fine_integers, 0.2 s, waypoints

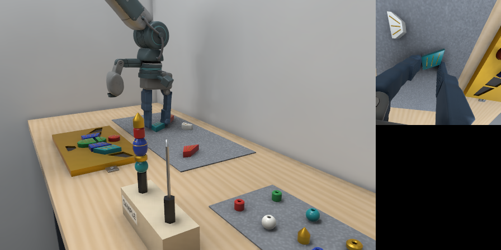R 648 -44 18, -7 2 -100, -95 30 7, 38. Base. Camera 84 -739 269, 69 67 -28, 69 -73 -2
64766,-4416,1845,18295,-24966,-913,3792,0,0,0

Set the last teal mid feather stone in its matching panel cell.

64483,-4217,2842,18130,-25086,-923,3228,4,21,1
